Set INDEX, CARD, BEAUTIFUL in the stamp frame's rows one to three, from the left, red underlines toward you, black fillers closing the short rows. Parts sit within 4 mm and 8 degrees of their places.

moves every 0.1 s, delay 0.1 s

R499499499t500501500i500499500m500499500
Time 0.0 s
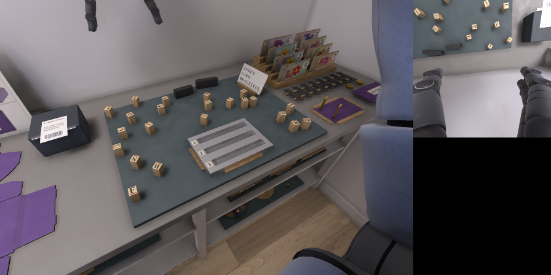C545 R441536406500600499405499468152t500408677i515590678m485590678e534446340 E481544

R501499498500499500500t500509500i500491500m500491500
R505499497501497499500t500512500i500488500m500488500
R515498495501490499500t500511499i500489499m500489499
R527499492500481500500t500508499i500490499m500490499
R540499490500473500500t500506500i500489500m500489500
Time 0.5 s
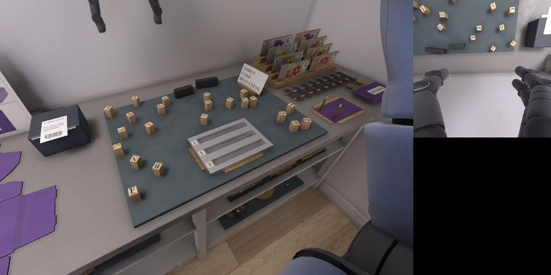C545 R446536405500600500409500457133t500421677i515577678m485577678e537445339 E481544

R548500488500468500500t500506500i500488500m500488500e544487487
R550501486500466500500t500506500i500488500m500488500e546489486
R550502486499465499500t500507500i500488500m500488500e549498494
R552503487499465499500t500508500i500488500m500488500
R552504488499465499500t500509500i500488500m500488500e550503495
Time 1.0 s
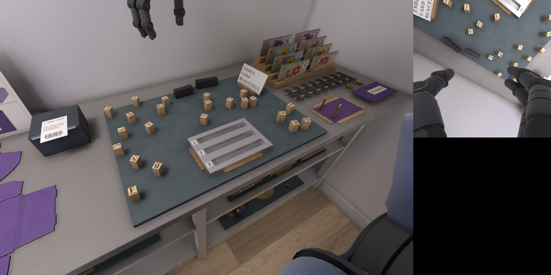C545 R472537399500600500451500413105t500431677i515559678m485559678e562440333 E481544

R552504486500465499500t500509500i500488500m500488500e550506495
R551505486500465499500t500509500i500488500m500488500e548506492
R551506486499464499500t500509500i500488500m500488500e549510494
R551506487499465499500t500510500i500488500m500488500e547510492
R548507489500468499500t500510500i500488500m500488500
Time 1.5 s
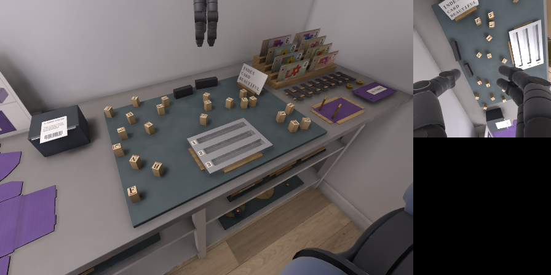C545 R500541392499600500516500401073t500445677i515541678m485541678e591443329 E481544

R541506489500472499500t500512500i500488500m500488500
R529504491500479499500t500512500i500488500m500488500e526511497
R515502495500488499500t500512500i500495500m500495500e516513506
R505501498499495499500t500512500i500495500m500495500e506509507
R501499499t500512500i500496500m500496500e501503504
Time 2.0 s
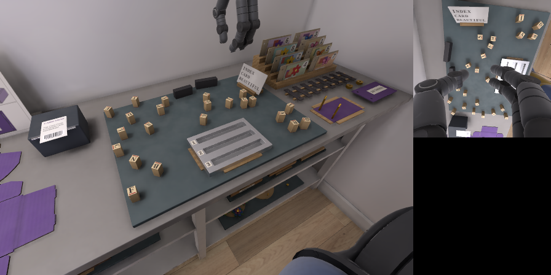C545 R517544388499600500553501415041t500463677i515526678m485526678e609448325 E481544

Rt500505500i500499500m500499500e500501502
Rt500507498i500492498m500492498
Rt500504500i500499500m500499500
Rt500508498i500495499m500495499
Rt500517494i500489496m500489496
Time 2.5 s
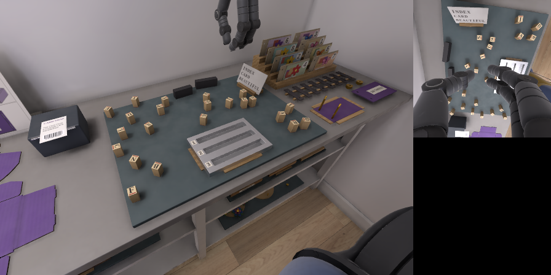C545 R517544388500600499553500415023t500475676i515520677m485520677e609448325 E481544

R498498498t500502500i500499500m500499500
Rt500496503i500505502m500505502
R499498498t500492504
Ri500505501m500505501
hold
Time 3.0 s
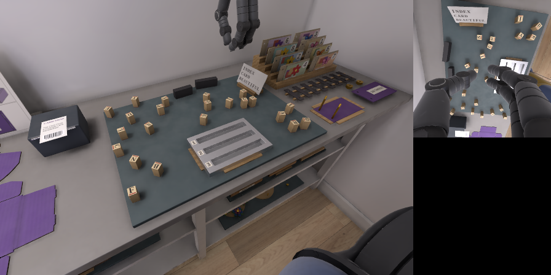C545 R517544388500600499553500415021t500477677i515521678m485521678e609448325 E481544

Rt500499500
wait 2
Re502499504
Re503497506
Re503496506
R499500499e503497506
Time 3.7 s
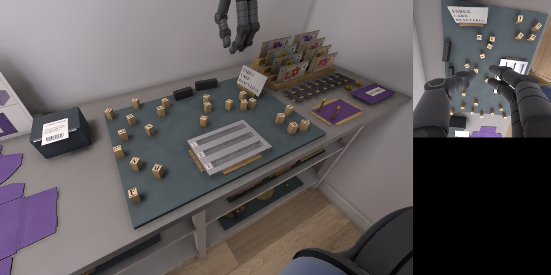C545 R517546388500600499553499415024t500476677i515522678m485522678e609449326 E481544

R499499499501500500500e504496506
Re504494507
Re504493508
Re504493509
Re504493509
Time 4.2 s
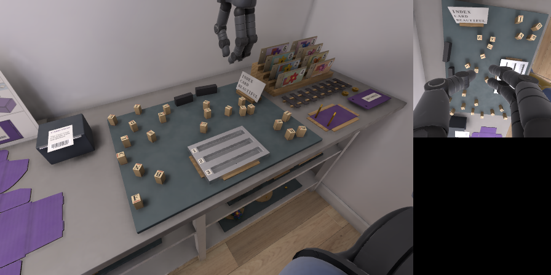C545 R517553388500600500553500415024t500476677i515522678m485522678e610452329 E481544

Re504491509
Re504491510
Re503490510
Re503490510
Re504490510
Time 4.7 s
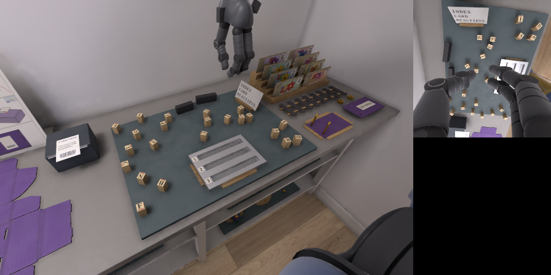C545 R517564388500600500553500415024t500476677i515522678m485522678e611457333 E481544

Re503491511
Re503491511
R500499499e502490510
Re502490510
Re502490510
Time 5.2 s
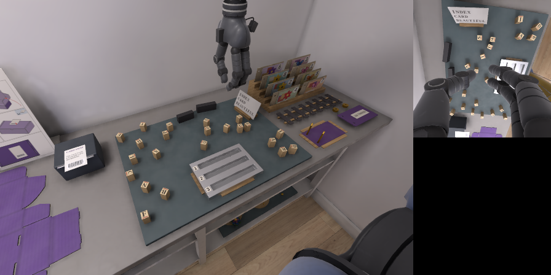C545 R517575388500600500553500415024t500476677i515522678m485522678e612462338 E481544

Re502490510
Re501490511
Re501490511
Re501490511
Re501490510
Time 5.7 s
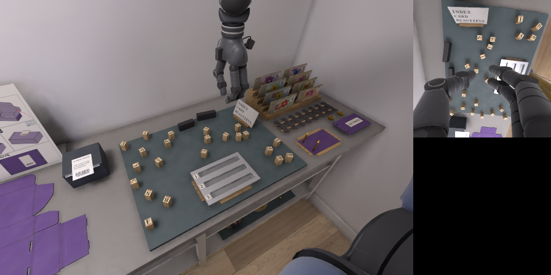C545 R517587388500600500553500415024t500476677i515522678m485522678e611466343 E481544

R499498499e500490510
Re500490510
Re500491510
Re500491510
R500498498e500492509
